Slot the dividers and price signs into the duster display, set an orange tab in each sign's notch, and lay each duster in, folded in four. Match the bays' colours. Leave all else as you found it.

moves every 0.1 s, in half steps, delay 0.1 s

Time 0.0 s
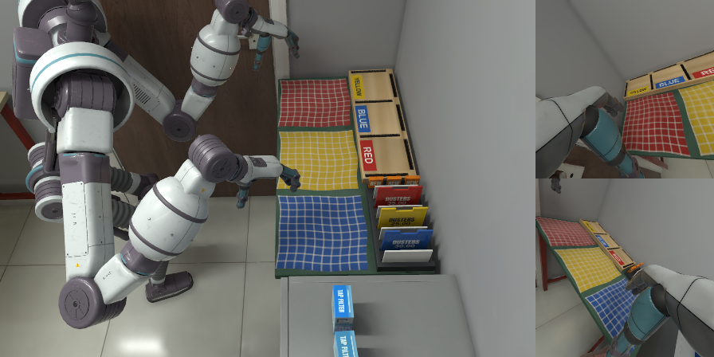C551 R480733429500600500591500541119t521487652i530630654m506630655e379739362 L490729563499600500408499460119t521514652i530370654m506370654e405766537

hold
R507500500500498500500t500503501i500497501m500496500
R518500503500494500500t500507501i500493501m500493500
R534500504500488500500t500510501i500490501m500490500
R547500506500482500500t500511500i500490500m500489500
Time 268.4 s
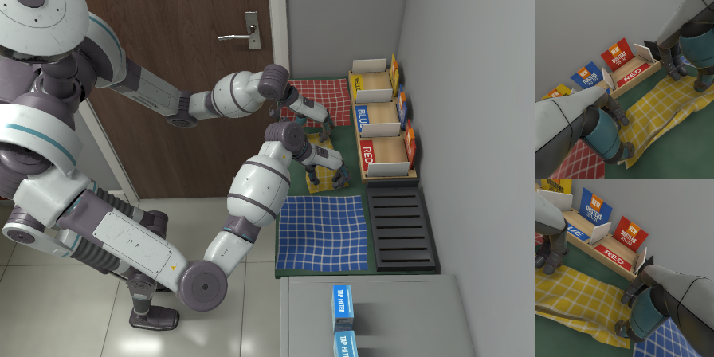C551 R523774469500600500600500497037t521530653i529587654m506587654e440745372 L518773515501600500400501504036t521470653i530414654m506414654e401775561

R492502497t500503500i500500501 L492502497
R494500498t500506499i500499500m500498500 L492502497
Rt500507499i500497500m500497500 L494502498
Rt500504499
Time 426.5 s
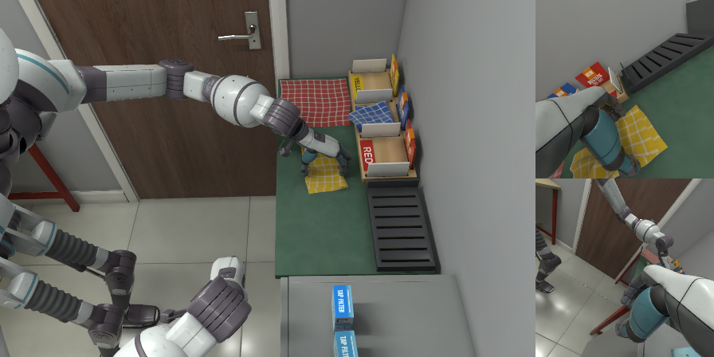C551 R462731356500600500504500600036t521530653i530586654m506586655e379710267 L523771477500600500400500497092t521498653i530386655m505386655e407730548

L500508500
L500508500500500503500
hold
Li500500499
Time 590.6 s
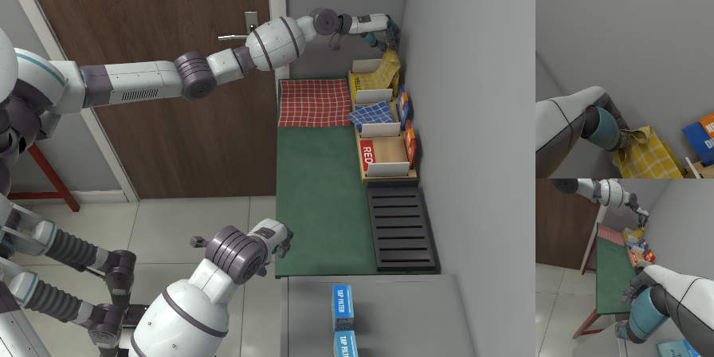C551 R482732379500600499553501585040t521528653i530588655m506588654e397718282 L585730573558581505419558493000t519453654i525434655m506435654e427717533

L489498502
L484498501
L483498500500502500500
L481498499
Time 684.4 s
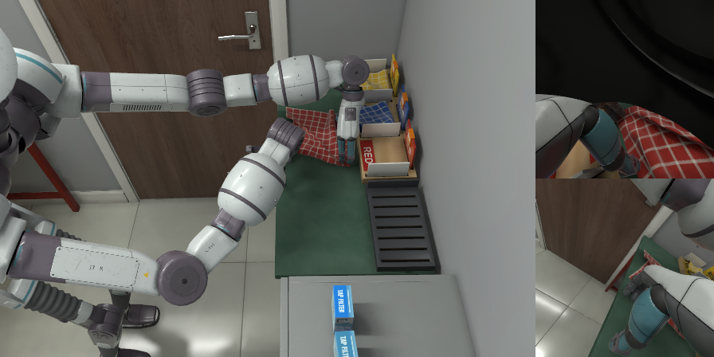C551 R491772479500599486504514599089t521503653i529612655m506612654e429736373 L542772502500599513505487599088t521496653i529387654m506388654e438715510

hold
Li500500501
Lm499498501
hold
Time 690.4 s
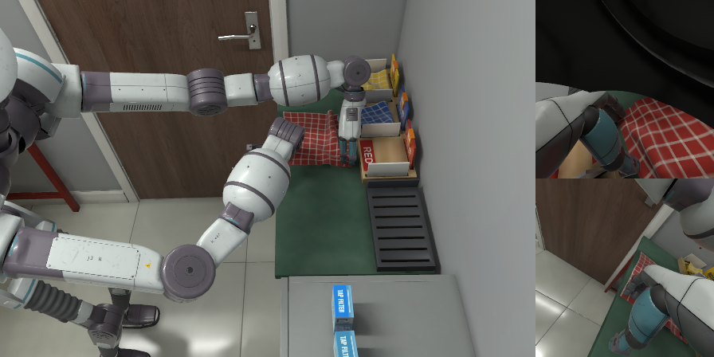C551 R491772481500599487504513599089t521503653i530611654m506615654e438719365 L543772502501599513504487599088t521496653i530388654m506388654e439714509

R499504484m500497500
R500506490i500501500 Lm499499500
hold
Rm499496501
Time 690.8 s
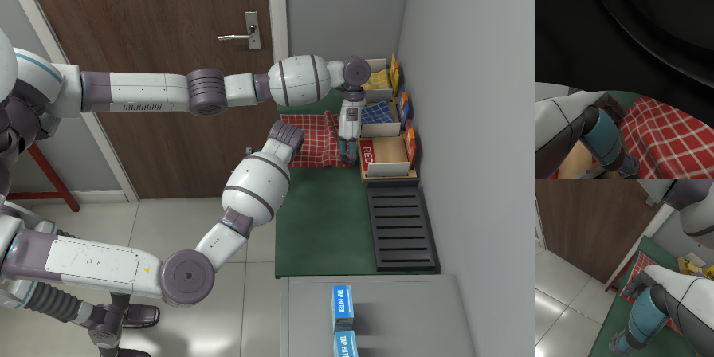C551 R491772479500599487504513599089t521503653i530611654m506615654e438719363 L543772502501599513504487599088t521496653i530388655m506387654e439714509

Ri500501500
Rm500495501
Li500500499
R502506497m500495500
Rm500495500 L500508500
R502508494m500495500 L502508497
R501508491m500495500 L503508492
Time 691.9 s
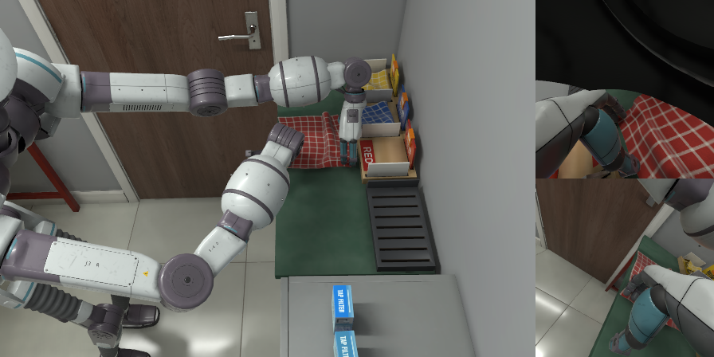C551 R491772476500599487504513599088t521503653i530612654m506611654e437720360 L543772500501599513504487599085t521496653i530392655m505389654e439713508

R500506466 L503512465
R499504463m500497500 L505512462i500492499
R501504461 L503512461i500491499m500494500
R502504462 L503512458i500490499
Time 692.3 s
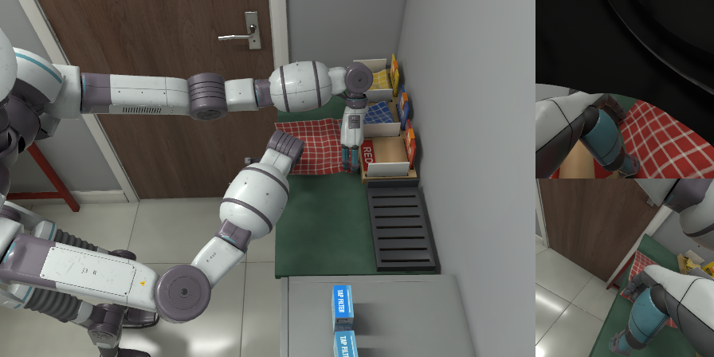C551 R490772469500599487504513599088t521503653i530612654m506611654e436721354 L544772493501599513504487599085t521496653i529391655m506390654e439715505

R501504464m500498500 L502514460m500493500
R501504464 L502514460503500500500i500491499m500493501
R501504464m501499501 L502512460i501490499m499493501
R501504461 L500514458m499493501
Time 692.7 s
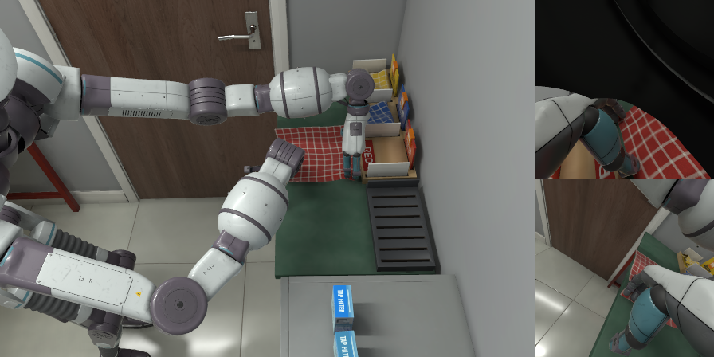C551 R490772462500599487504513599088t521503653i530612654m506611654e435721348 L544772486501599513504487599086t522496653i529390655m506389654e439717503

R501504461 L500514458i501491499m499492501
R501504461m500498500 L498514457
R501504464 L498514457
R501504464 L497514459i500494499m500491500
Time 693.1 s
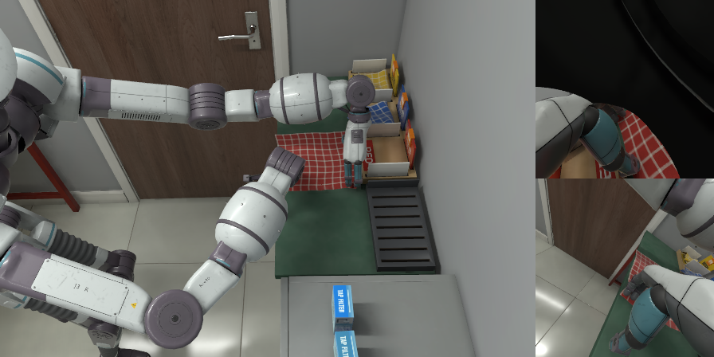C551 R490772454500599487504513599089t521503653i530612654m506612655e433722341 L544772478501599513504487599088t522496653i530386654m505390654e439719500

R501504464 L499514460
R501504464 L498514457
R502504462m500497499 L498514457i501494500m500490501
R502502462 L498514457i501495500
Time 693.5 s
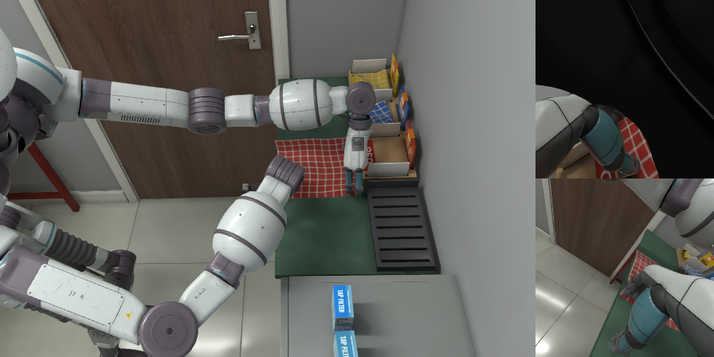C551 R490772447500599487504513599089t521503653i530612654m506613655e431722335 L543772471501599513504487599088t522496653i530387654m505389654e439721497

R501502464 L499514460
R500502468 L498514462
R500502473m500501500 L497514466i500495499
R502502477m500502500 L499514470i500496499
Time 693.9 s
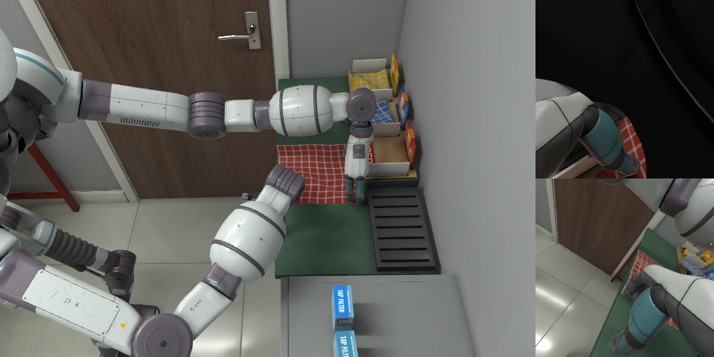C551 R489772439500599486504514599087t521503653i530612654m506610654e429722330 L543772464501599513504487599088t522496653i530387655m506388654e439722493

R501502481 L499514474
R502506487 L499512480i500499500m500488501
R501506491 Li500501500
Rm500500501 Lm500487500
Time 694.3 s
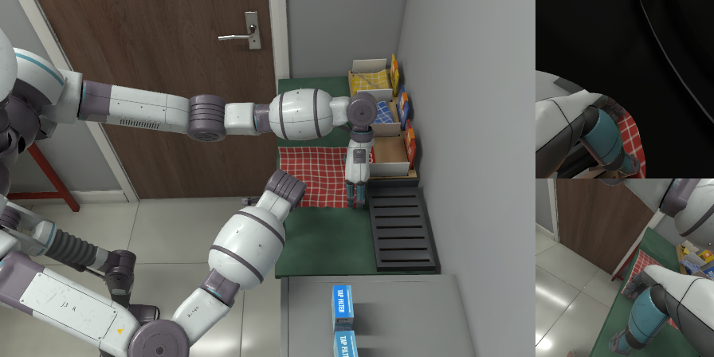C551 R489772436500599486504514599089t521503653i530613654m506612654e428723327 L543772460501599513504487599089t521496653i530384654m506390654e439723491

L499512494i500502500m500486500
Li500502501
Li500503501
Lm500487501
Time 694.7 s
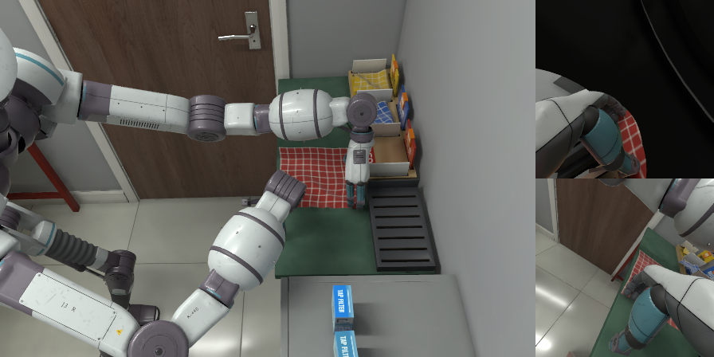C551 R489772436500599487504513599089t521503653i530613654m506613654e428723326 L543772460502599513504487599089t522496653i530386654m506388654e439723491

Rm499498500
L500512497i500503500
R503502500 L500510497
R503496500500500500500m500498501 L500506497
R505486503502500501500 L498502499500500503500m500490500
R506478509504500501500m501500500 L498496499i500499500
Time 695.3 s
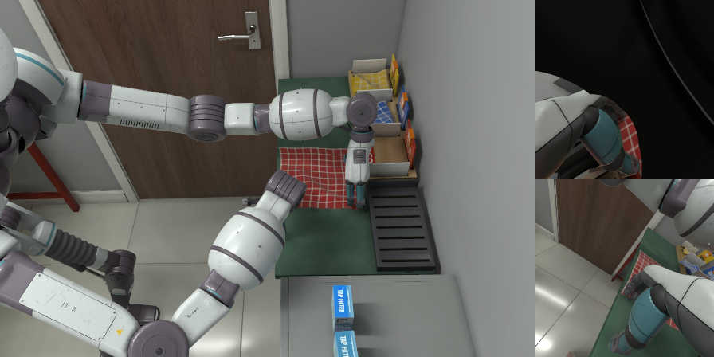C551 R489772436500599487504513599088t521503653i530612654m505612655e428723326 L543771460501599513504487599088t521496653i530389655m506386655e439723491

R505478521504500501500 L498490503499500502500m500495500
R504486532504500501500m500501499 L499486509496502502500m500499500
R504494542504500501500 L497488518496500502500m500508500
R505498548504500501500 L498492520496500502500m500510500
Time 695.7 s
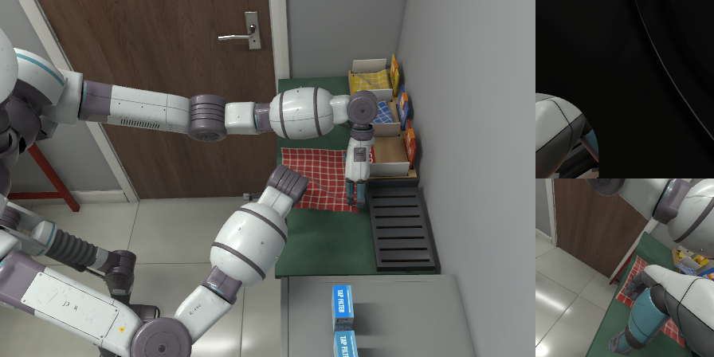C551 R490768440499599490504510599088t521503653i530612654m506612654e429722329 L543770461500599511504489599093t522496653i530388655m506377655e439722492

R506502551503500500500 L498496523494500501500
R506500551504500498500 L500498524494500501500
R506502551506500499500e512498535 L500502527494500501500
R506500551 L500502527496500499500
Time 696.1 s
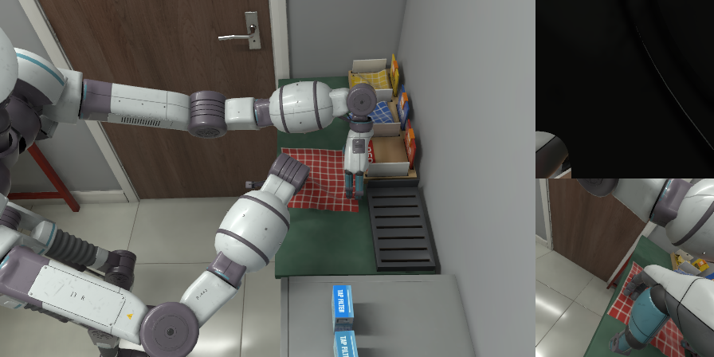C551 R492768451499600493504508600089t521503653i530612654m506612654e431723337 L542768466499600508504492600088t521496653i530388655m506387655e439722495

R507500549503500500500 L500502527496500499500
R506502551506500499500 L500504527494500501500
R506502551 L499502526
R505502548504500498500 L498504523497500500500
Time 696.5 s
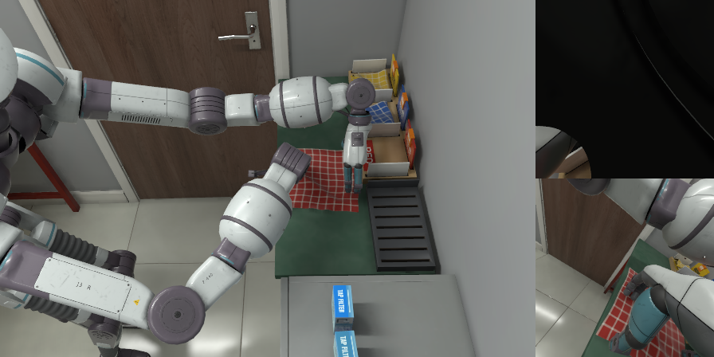C551 R493768462499600496504504600089t521503653i530612654m506612654e434723346 L543769471499600504504496600088t521496653i530388655m506387655e439721498

R505502548504500498500 L499508519496500499500
R505508545506500499500 L500514517
R504514540 L501518513
R504522530 L501518508
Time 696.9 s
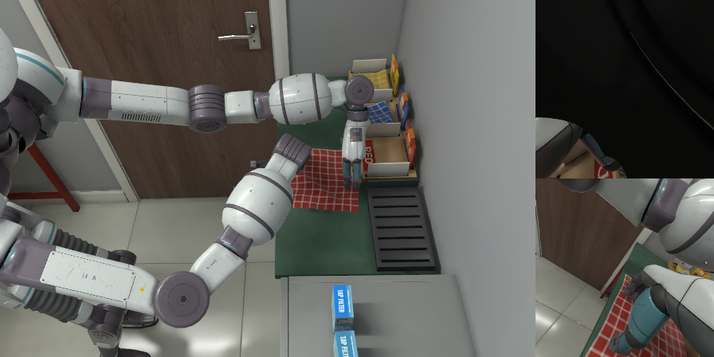C551 R494768472499600499504501600089t521503653i530612654m506612654e435724354 L542770475499600501504499600088t521496653i530388655m506387655e438721500

R501524520 L500516503500500500500
R499522512 L499514502
R500514507 L500510500
R500508503
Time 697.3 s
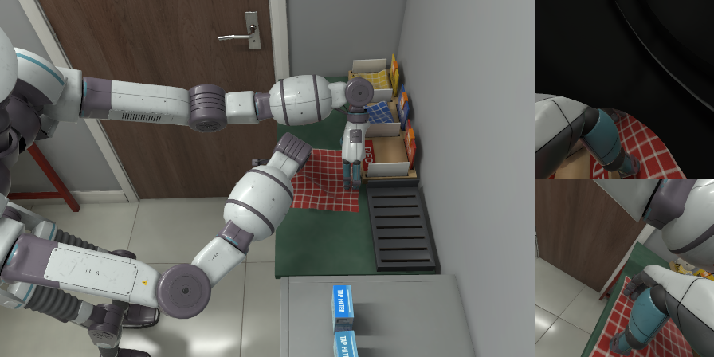C551 R494773477499600499504501600089t521503653i530612654m506612654e434726359 L542773476500600501504499600088t521496653i530388655m506387655e438721500

hold
hold
hold
hold
L500502500
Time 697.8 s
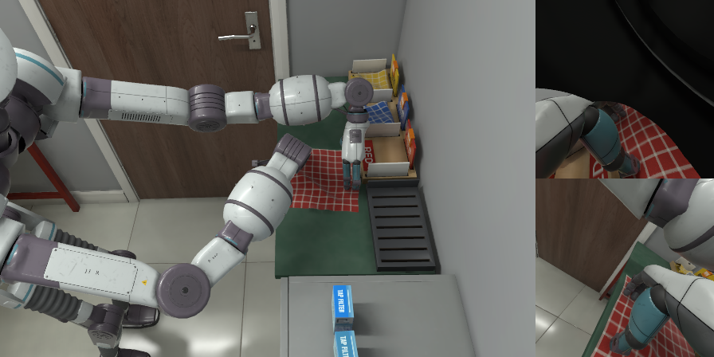C551 R494774478500600499504501600089t521503653i530612654m506612654e434726359 L542773476500600500504500600088t521496653i530388655m506388654e439721500

L500498497
L499496494
L500496493
Rm500500501 L499498492
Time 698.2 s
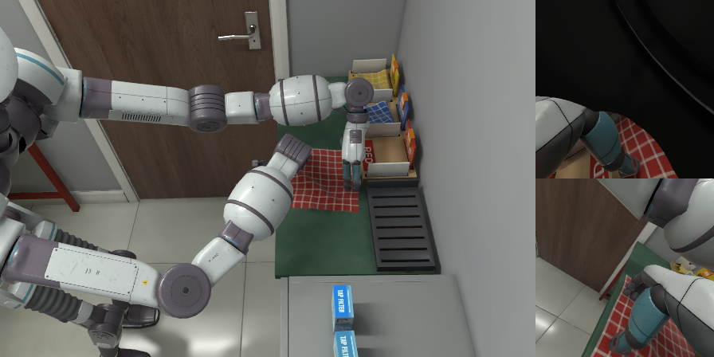C551 R494774478500600499503501600089t521503653i530612654m506612654e434726359 L542773476500600501504499600088t521496653i530388655m506387655e438721499

L499502492
L499506494
L501508498
L501508498
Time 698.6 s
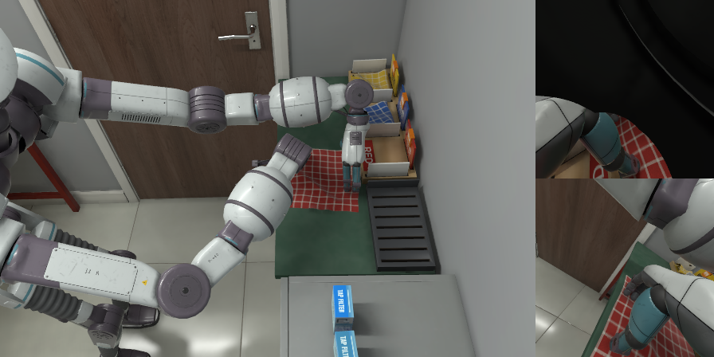C551 R494774478500600500504500600089t521503653i530612654m506612655e434726359 L542773474499600501504499600088t521496653i530388655m506388655e438722499

Rm500500499
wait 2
Lm499499500
R502504501
R502506501 L500508500
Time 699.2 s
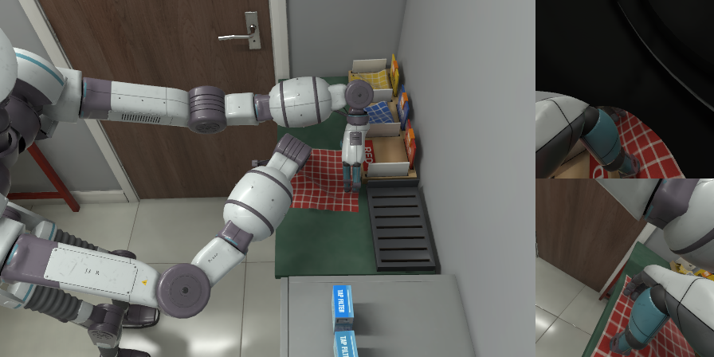C551 R494774478500600499504501600089t521503653i530612654m506612654e434726359 L542773474500600500504500600088t521496653i530388655m506388654e438721499

R501508498
R501510498m500501501
R501508498 Lm499498501
L502508501
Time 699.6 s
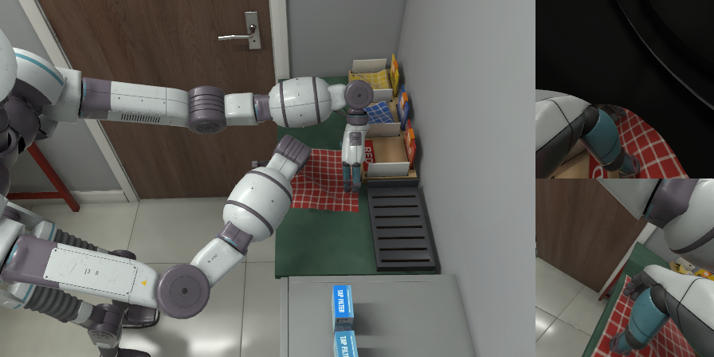C551 R494774478500600500504500600088t521503653i530612654m506612654e434727359 L542773474500600500504500600088t522496653i530388655m506388654e438722499

Rt501501500m500501501
L502510501
hold
hold
Rm500502501 L501508498m499498501
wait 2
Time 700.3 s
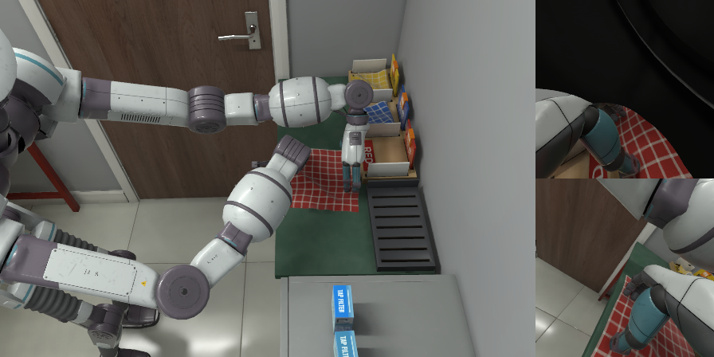C551 R494774478500600501504499600088t521504653i530612654m506612654e434727359 L542773474500600500504500600088t522496653i530388655m506388654e438722499

L502508501m500497501
R502510501
Lm500496500
R500510500499500502500 L502510501502500501500
R501508498 L502510501497500500500
R501508498499500502500t500499500m499503501 L500508500496500502500m499497501
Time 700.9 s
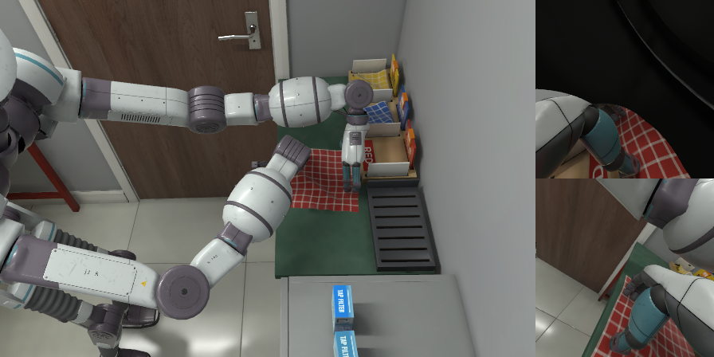C551 R494774478500600501504499600088t521504653i530612654m506611654e434727359 L542773474500600500504500600088t522496653i530388655m506388654e438721499

Rt500499500
L501508498
hold
hold
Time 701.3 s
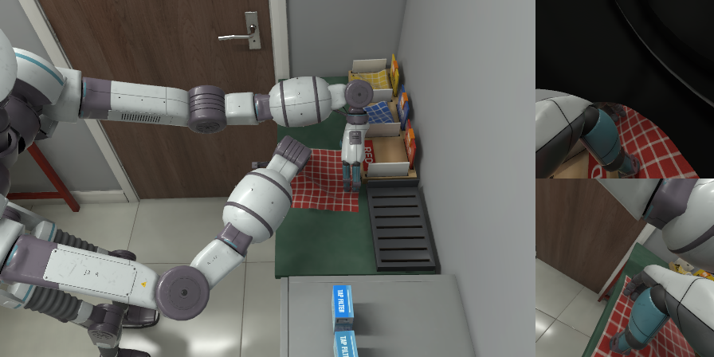C551 R494774478500600501504499600088t521504653i530612654m506612655e434727359 L542774474499600498504502600088t521496653i530388655m505388655e439721499

hold
Rm500503500
hold
Lm500496500
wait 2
Rt500503500i500495500m500497500 Lt500496500i500503500m500503500
Rt500507500i500492500m500493500 Lt500492500i500507500m500507500
Rt500510500i500489500m500490500 Lt500489500i500510500m500510500
Rt500512500i500489500m500488500 Lt500487500i500511500m500512500
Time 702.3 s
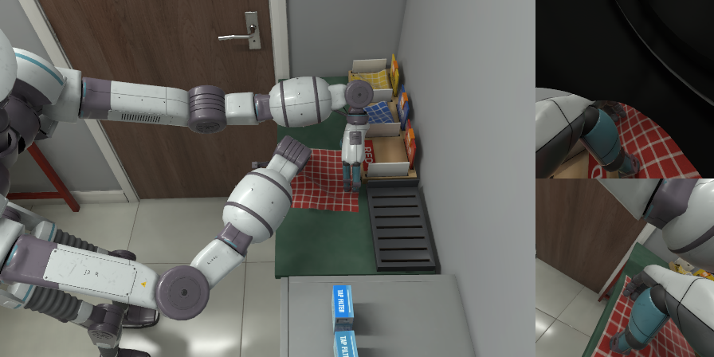C551 R494774478500600501504499600084t521505653i530608654m506611654e434727359 L542774474499600498504502600085t521495653i530391655m506389654e439721499

Rt500512500i500489500m500488500 Lt500488500i500511500m500512500
Rt500511500i500489500m500488500 Lt500488500i500511500m500512500
Rt500511500i500488500m500488500 Lt500489500i500511500m500512500
Rt500510500i500488500m500488500 L502510501t500489500i500511500m500512500
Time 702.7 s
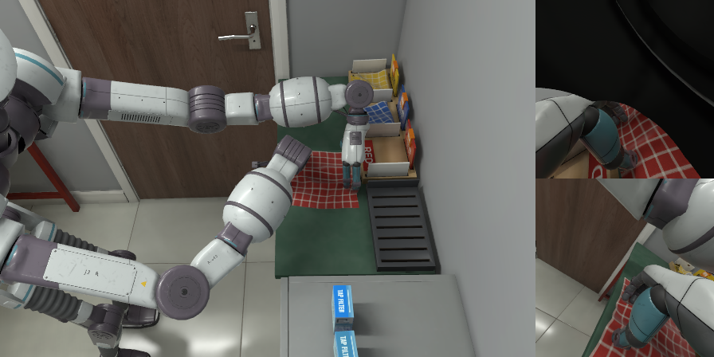C551 R494774478500600501504499600062t521515653i530595654m506600655e434727359 L542773474499600498504502600063t521485653i530404655m506400654e439721499

Rt500510500i500492500m500488500 Lt500489500i500511500m500512500
R501510498500500500500t500510500i500501500m500489500 Lt500502500i500506500m500512500
Rt500510500m500495500 L500508500i500507500m500505500
Rt500512500m500496500 Li500502499m500504500
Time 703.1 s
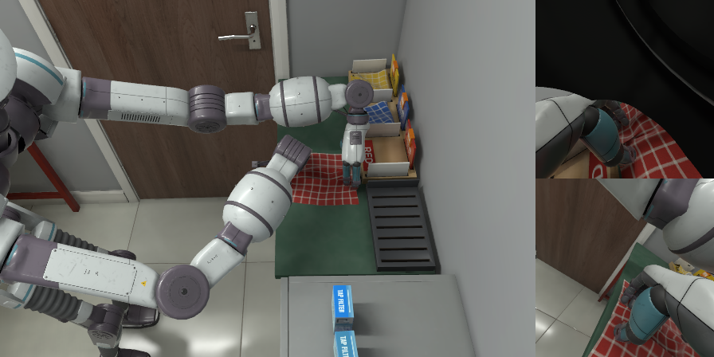C551 R494774478500600501504499600043t521524654i529589655m506585655e434727359 L542773474499600498504502600044t521479654i530414655m506414655e439721499

R502510501t500504499i500493499m500498499 Lt501493500i500505499m500501500
Rt501513497i500485498m500493498 L502510504t501482498i500509497m500504499
R500508503t502522494i500480496m500490497 Lt502474496i500515496m500506498
Rt502524493i500484496 Lt502473494i500514496m500508497
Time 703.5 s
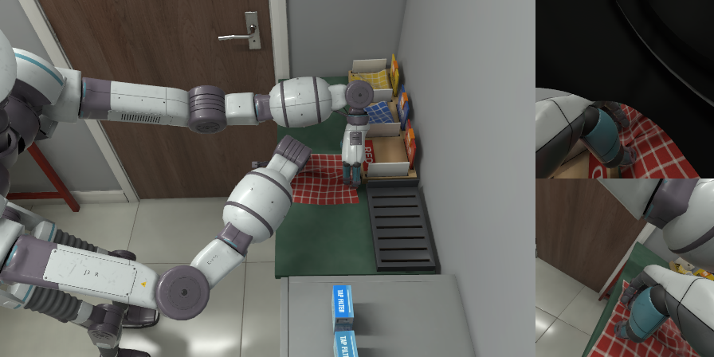C551 R494774477500600500504500600034t521528653i529585654m506580654e434727359 L542773474499600498504502600040t521479653i530420654m506417654e439721498

Rt501516495i500488497m500493498 L500508497t502479495i500511497m500507498
Rt500507498 Lt501488497i499509498m500507499
Rt500501501i500497500m500497500
Rt500498502i500499501m500498501 Lt500497500i500505500m500505500
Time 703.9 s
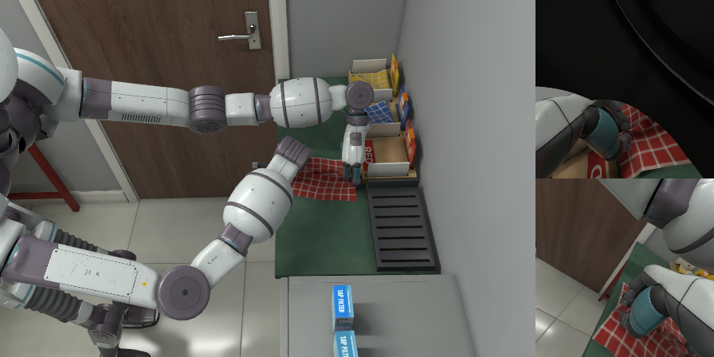C551 R494775478500600501504499600001t523549648i529571651m506571652e434727359 L542774474499600498504502600004t523454649i530433651m506426652e439721498

Rt499495502i500500501 Lt500500501i500503500
Rt499495503m500498501 Lt500502502i500502501m500503501
Ri500501501 Lm500503500
Rt500497502 Lt499502501m500503500
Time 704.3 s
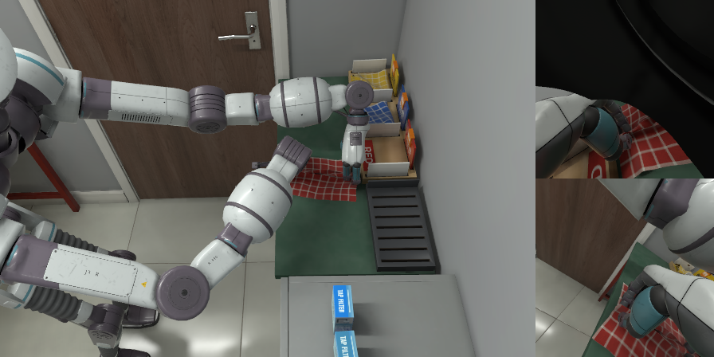C551 R494774478500600501504499600005t522545651i529571653m506570653e434727359 L542774474499600498504502600004t523456651i529434653m506429653e439721498

Rt500498501m500498500 Lm500503500
L500506503i500501500
Rt500492502i500507502m500506502 Lt499507502i501493502m500495502
Rt499476502i501524503m500519502 Lt499523503i501473504m500476503
Rt500462502i500531503m500534502 Lt499535502i500461502m500462501
Rt500464500i500536500m500537500 Lt500535501i500459500
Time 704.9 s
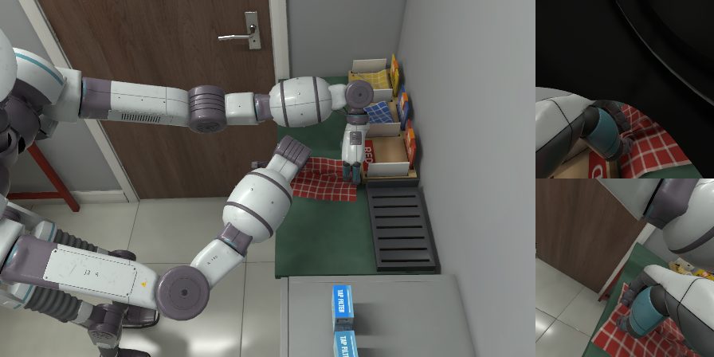C551 R494774477500600501504499600028t521532653i530581655m506580655e434727359 L542773474499600498504502600028t521469653i530421655m506419655e439721499

Rt500471498i500534498m500524499 Lt500527498i499467497m501474498
Rt500487498i500529496m500516498 L501508498t500518498i500478497m501478498
Rt500496500i500519497 Lt500514497i500496499m501482498
Rt500499500i500499500m500507499 Li500504501m500488499
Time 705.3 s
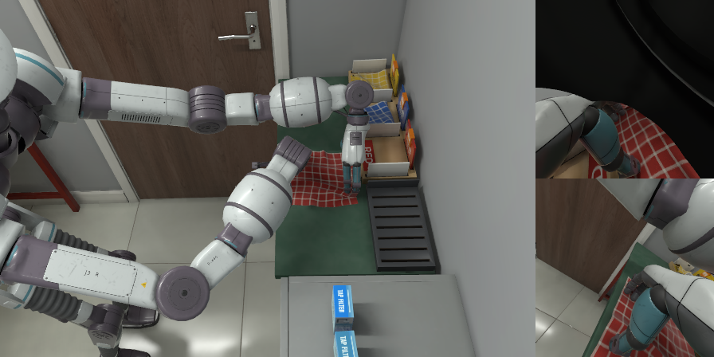C551 R494774478500600501504499600094t522502653i530620653m506612654e434727359 L542774474499600498504502600098t521501653i530381653m506385653e439721498

Ri500491502 L500506500t500496501i500507502m500500501
Rt500503500i500491502m501500500 Lt500483503i500509502m499509502
Rt500509501i500492502m500495501 Lt501473503i500514501m499513502
R502506501t500513501i500492501m500493501 Lt501471501i500515500m500513501
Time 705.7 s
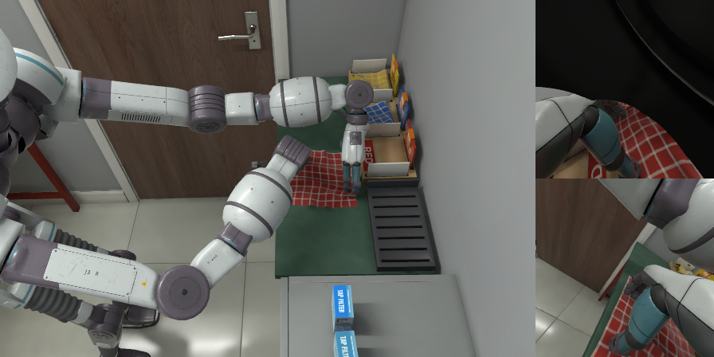C551 R494774477500600501504499600092t522503653i530615654m506615654e434727359 L542774474499600498504502600092t521500653i530390655m506384654e439721499

Rt500511501i500494501 Lm500509500
Rt500508500 Lt501485498i500506499m500507499
Rt500505500i500498500 Lt501490498m500507499
Rt500503500i500499500 L501508498t501494499i500503499m500507500
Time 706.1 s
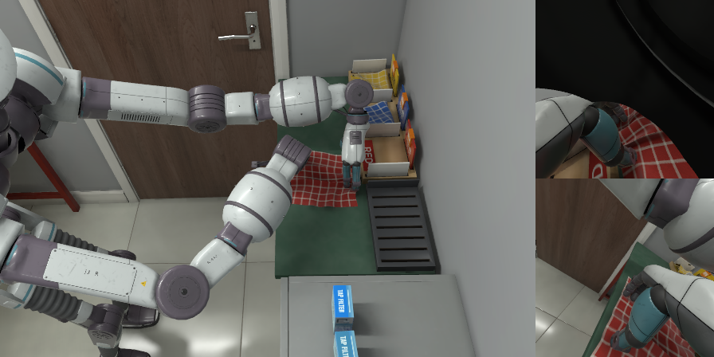C551 R494774478500600501504499600081t521508654i529610655m506609655e434727359 L542773475499600499504501600061t521481654i530402655m506396654e439721499

Rt500502500 L501506498m500507501
R503506500t500501500 Lt500499500i500502500
Ri500500499 Lm500504500
L500508500m500504500
hold
R502506501m500499500 Lt500499500
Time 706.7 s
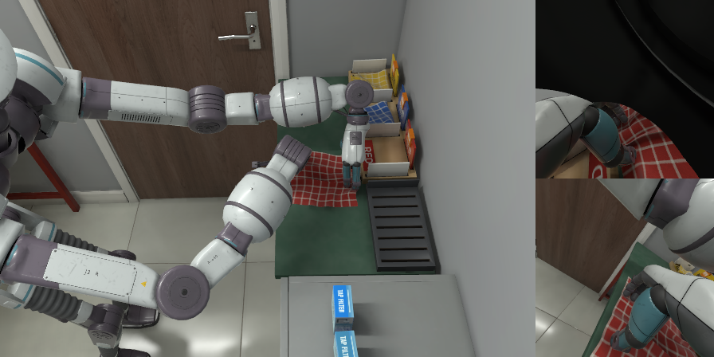C551 R494774477500600501504499600081t521508653i529610654m506609655e434727359 L542773474499600498504502600055t522479653i529405654m506402654e439721499

hold
Lt500499500
L500506503
Lt499500500
Rt500501500
hold
hold
hold
L502508501
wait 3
L500506503
hold
hold
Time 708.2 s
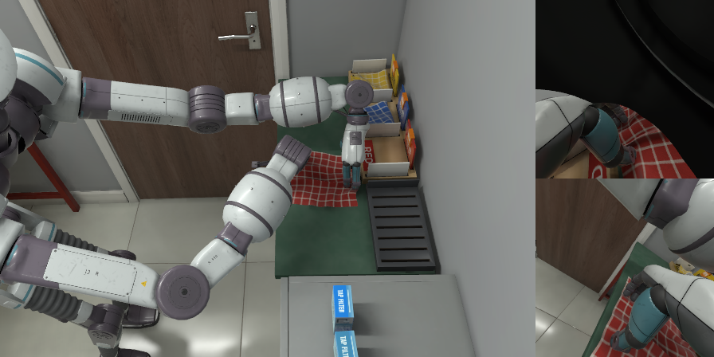C551 R494774478500600501504499600081t522508653i529610654m506609655e434727359 L542773474499600498504502600054t521479653i529405654m506404655e439721499

L500506503497500500500
L502504504490500500500
L501504506486500500500
L501504506483500500500t500501500i500499500m500499500
L501506506482500502500t500505500i500495500m500495500
